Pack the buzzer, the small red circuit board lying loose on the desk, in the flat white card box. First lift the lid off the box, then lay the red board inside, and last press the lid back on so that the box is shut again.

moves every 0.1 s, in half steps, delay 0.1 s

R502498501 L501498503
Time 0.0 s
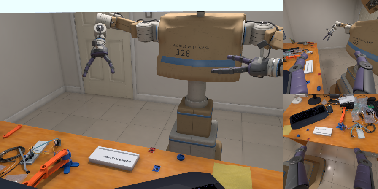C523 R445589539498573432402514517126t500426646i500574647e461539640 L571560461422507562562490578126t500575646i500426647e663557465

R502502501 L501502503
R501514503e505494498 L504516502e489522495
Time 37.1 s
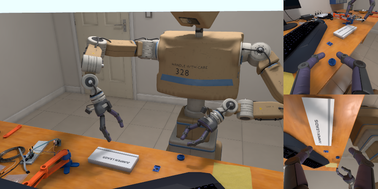C523 R468633476539591483538501593100t500441646i500558647e445557543 L542643466417542463459500591030t500523646i500477647e658620481

hold
hold
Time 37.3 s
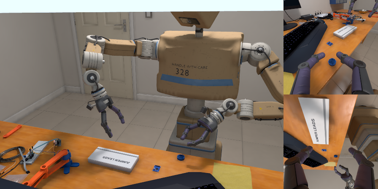C523 R468631479539590483538501593100t500441646i500558647e443557546 L542643466417542463459500591030t500523646i500477647e658620481

hold
hold
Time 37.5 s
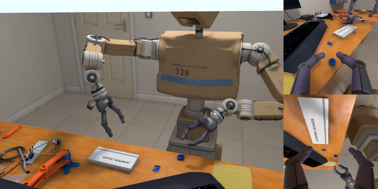C523 R469631479539590483538501593100t500441646i500558647e444557546 L542643466417542463459500591030t500523646i500477647e658620481

hold
hold
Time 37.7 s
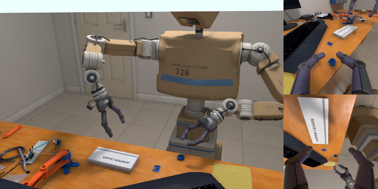C523 R469631479539590484537501593100t500441646i500558647e444557545 L542643466417542463459500591030t500523646i500477647e658620481

hold
hold
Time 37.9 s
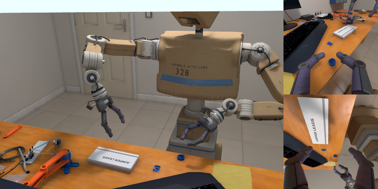C523 R469631479540590484537500593100t500441646i500558647e444557545 L542643466417542463459500591030t500523646i500477647e658620481

hold
hold
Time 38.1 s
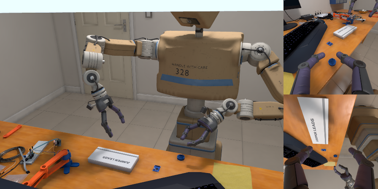C523 R469631479540590484537500593100t500441646i500558647e444557545 L542643466417542463459500591030t500523646i500477647e658620481

hold
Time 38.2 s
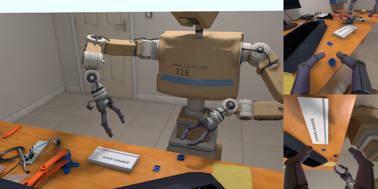C523 R469631479540590484537500593100t500441646i500558647e444557545 L542643466417542463459500591030t500523646i500477647e658620481

hold
hold
R502498501
done
